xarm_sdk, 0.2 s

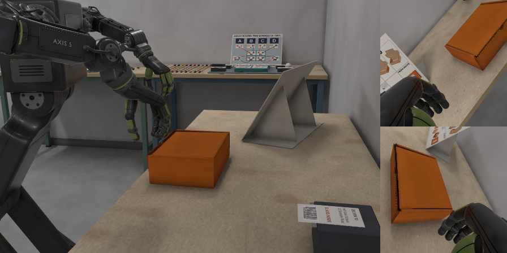R 317 -275 174, 0 0 -100, 82 57 0, 35, tips 15 22 124, 21 72 125, 4 72 125, -13 73 121, -27 75 109. L 320 276 177, 1 0 -100, -82 57 -1, 36, tips 15 -21 125, 21 -73 125, 4 -73 125, -13 -73 122, -28 -75 109. Base. Camera 401 -1214 434, 2 97 -25, 100 -3 -2
right.set_servo_cartesian([317.4, -275.2, 174.0, 179.9, 0.3, 124.9])
right.set_gripper_position(313)
right.move_thumb(15.1, 21.7, 124.1)
right.move_index(21.1, 72.2, 125.3)
right.move_middle(3.9, 71.8, 125.3)
right.move_ring(-12.5, 73.0, 121.4)
right.move_little(-27.5, 75.0, 108.9)
left.set_servo_cartesian([319.9, 275.9, 177.3, -179.5, 0.3, -124.5])
left.set_gripper_position(322)
left.move_thumb(15.2, -21.1, 124.6)
left.move_index(21.0, -72.5, 125.3)
left.move_middle(4.5, -72.5, 125.4)
left.move_ring(-12.6, -73.0, 121.9)
left.move_little(-27.6, -75.1, 108.9)
base.move(0.0, 0.0, 0.0)

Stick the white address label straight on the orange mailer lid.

right.set_servo_cartesian([318.0, -275.4, 173.6, 180.0, 0.2, 124.9])
right.set_gripper_position(315)
right.move_thumb(15.2, 21.4, 124.2)
right.move_middle(3.9, 71.9, 125.3)
right.move_ring(-12.6, 72.9, 121.4)
right.move_little(-27.0, 75.1, 108.9)
left.set_servo_cartesian([320.5, 275.6, 177.2, -179.6, 0.3, -124.5])
left.set_gripper_position(320)
left.move_thumb(15.3, -21.1, 124.6)
left.move_index(21.0, -72.1, 125.8)
left.move_little(-27.6, -75.0, 108.9)
base.move(0.4, -0.2, 0.0)
